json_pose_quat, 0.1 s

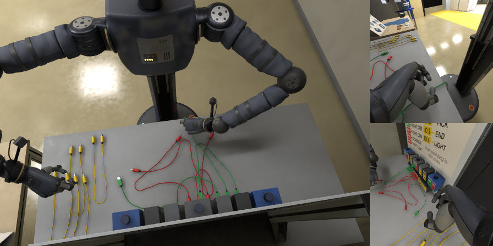R 490 -351 294, -29 37 -88, 78 62 0, 14, tips 17 26 106, 18 68 107, 6 43 74, -10 40 66, -22 40 59. L 240 116 59, -47 0 -88, 3 100 -1, 10, tips 18 -29 106, 18 -64 108, 6 -43 74, -10 -40 66, -21 -39 60. Base. Camera 709 10 1108, -40 7 -91, 15 99 1
{"right": {"position": [0.490, -0.351, 0.294], "rotation": [0.217, -0.422, -0.874, -0.105], "gripper": 0.014, "thumb": [0.017, 0.026, 0.106], "index": [0.018, 0.068, 0.107], "middle": [0.006, 0.043, 0.074], "ring": [-0.010, 0.040, 0.066], "little": [-0.022, 0.040, 0.059]}, "left": {"position": [0.240, 0.116, 0.059], "rotation": [0.244, -0.014, -0.970, 0.001], "gripper": 0.010, "thumb": [0.018, -0.029, 0.106], "index": [0.018, -0.064, 0.108], "middle": [0.006, -0.043, 0.074], "ring": [-0.010, -0.040, 0.066], "little": [-0.021, -0.039, 0.060]}, "base": [0.000, 0.000, 0.000]}

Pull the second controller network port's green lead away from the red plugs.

{"right": {"position": [0.491, -0.352, 0.294], "gripper": 0.015, "index": [0.017, 0.068, 0.107], "little": [-0.021, 0.040, 0.059]}, "left": {"position": [0.235, 0.114, 0.040], "rotation": [0.241, -0.001, -0.970, 0.001], "thumb": [0.017, -0.029, 0.106], "index": [0.018, -0.065, 0.108], "middle": [0.006, -0.044, 0.074], "little": [-0.021, -0.039, 0.059]}}
